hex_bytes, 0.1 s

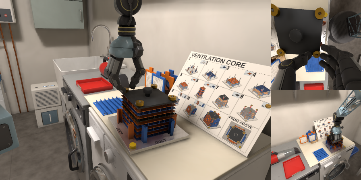R -28 219 629, 0 100 0, -90 0 -43, 27, tips 0 -26 176, 30 24 178, 0 24 178, -30 24 178. Base. Camera 402, 1 36 93, 100 -3 0

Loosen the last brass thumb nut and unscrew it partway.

8007FE81B800800800DDC80081D8008007E88008008238018007E8800800800800
